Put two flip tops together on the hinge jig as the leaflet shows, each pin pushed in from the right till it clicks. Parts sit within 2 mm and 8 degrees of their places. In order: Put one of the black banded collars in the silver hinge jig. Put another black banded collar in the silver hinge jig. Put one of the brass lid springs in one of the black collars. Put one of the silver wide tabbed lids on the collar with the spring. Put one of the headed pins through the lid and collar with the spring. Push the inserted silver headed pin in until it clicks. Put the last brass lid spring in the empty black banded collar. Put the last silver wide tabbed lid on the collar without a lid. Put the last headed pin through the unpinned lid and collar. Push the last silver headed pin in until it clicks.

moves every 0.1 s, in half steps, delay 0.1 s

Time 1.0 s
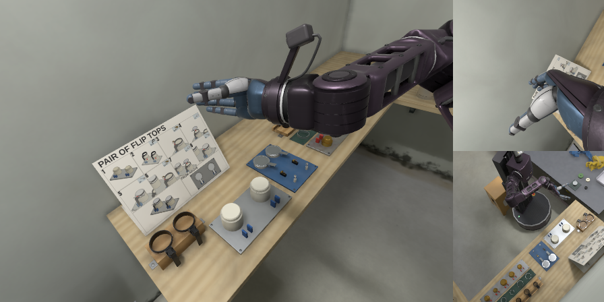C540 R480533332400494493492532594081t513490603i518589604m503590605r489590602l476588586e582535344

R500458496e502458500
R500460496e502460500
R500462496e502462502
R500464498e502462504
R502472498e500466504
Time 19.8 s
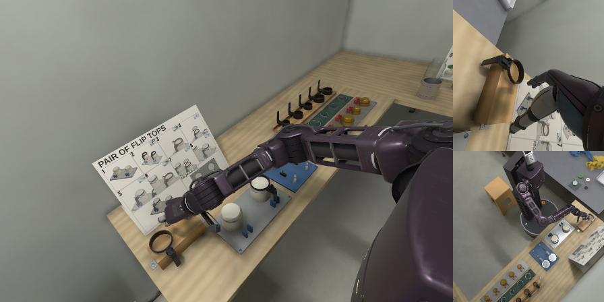C540 R440641343488587548403501474081t512492604i520585606m505588605r492533555l482533550e524594360

R435518458e444502442
R461532475
R484526490
R498514496
hold
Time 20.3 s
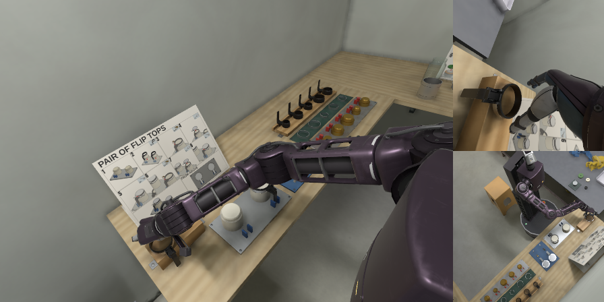C540 R427645335487587548403500474081t512492604i520585606m505588605r492533555l482533550e515595350

hold
R500498500
hold
hold
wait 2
R504500498
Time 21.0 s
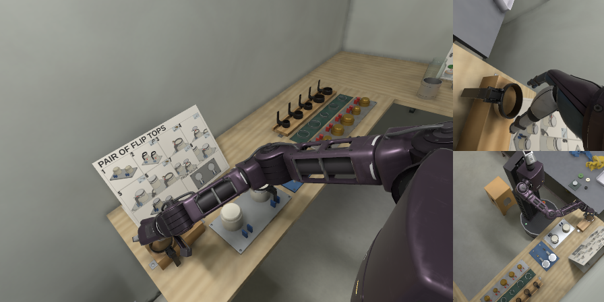C540 R428646336487587548403500474081t512492604i520585606m505588605r492533555l482533550e515595350

hold
hold
R500498498
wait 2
R502514498
R502530496
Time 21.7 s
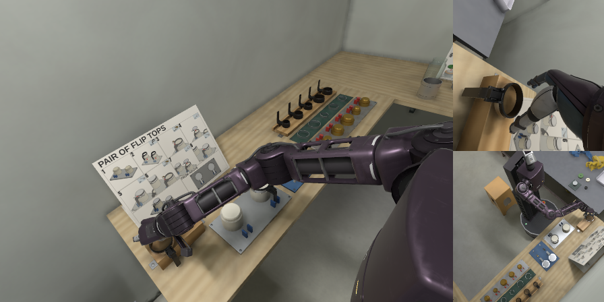C540 R428646336487587548403500474081t512492604i520585606m505588605r492533555l482533550e515596350

R502538496
R502536494
R500522496
R500510498
hold
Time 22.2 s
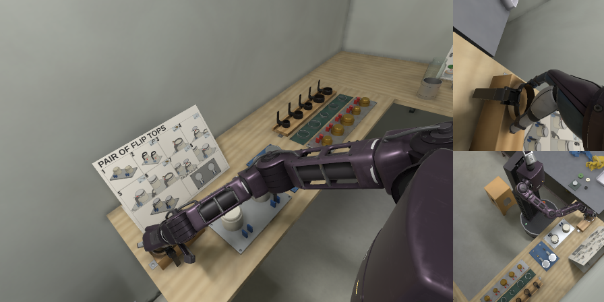C540 R428654335487587548403500474081t512492604i520585606m505588605r492533555l482533550e516599347

hold
hold
Rt500507501i500490500m500489500
R502500498502500500500
Rm500490500
Rt500498500i500505499
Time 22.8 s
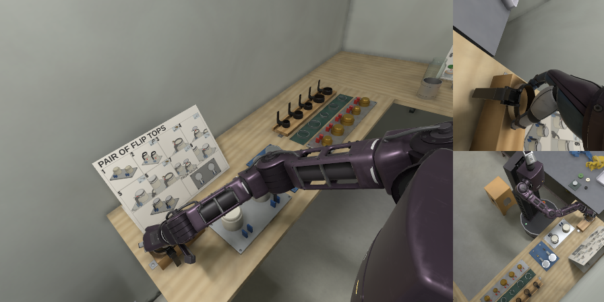C540 R428655335487586549403500474069t512497605i520577606m505578605r492533555l482533550e516600346

Rt500514502i500496501m500495500r500501499l500500499
R500498498t501531500i499488501m500489499r500500498l500500498
Rt502542495i499479500m499481497r500500497l501500498
Ri499480499m499479496l501501498
Rt502536495m500478496r500500498l501501498
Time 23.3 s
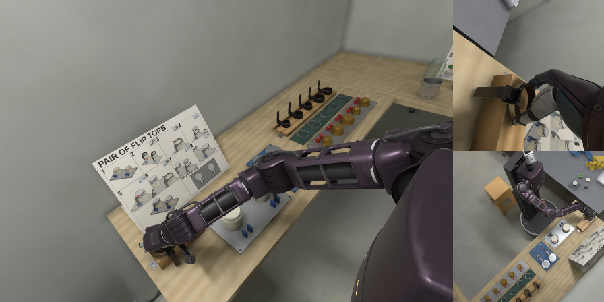C540 R428654335487586549404500474063t513502606i520577606m505577606r492533552l483533548e516600346

Ri499480499r500500498l500500498
Rt502537495m500479496r500500498l500500498
hold
Rt501538495r500500498l500500498
R500496498
R500478498
R504458498r499501499l500501499
R514448502
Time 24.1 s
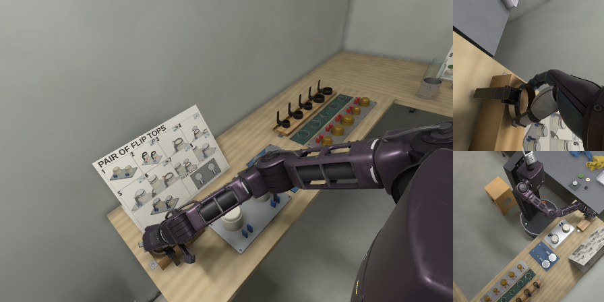C540 R428652335487586549404500474064t512500605i520577606m505577606r492533549l482533544e516598348

R528450509
R557470522e542490555
R585490534r500501499l500501499e568500566
R603498539e586504570
R609502541e594502565
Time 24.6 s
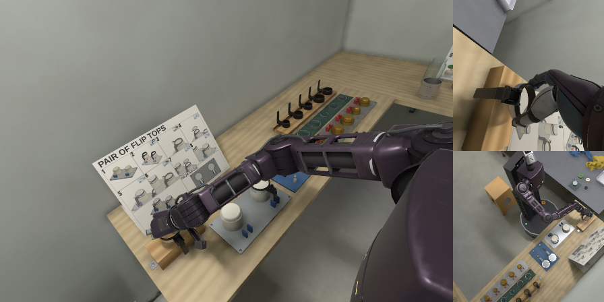C540 R442643341486586549404500474064t512500605i520577606m505577606r491535548l482535543e529596363

R607502541e596498557
R607502541e599494551
R607502541e603490545
R603504539e601484537
R587502532
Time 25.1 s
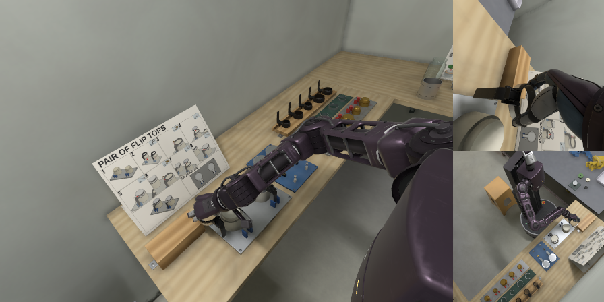C540 R470644353486586549404500474064t512500605i520577606m505577606r492535547l482535542e556594376

R565502524
R536502513
R514500504
hold
R500500498
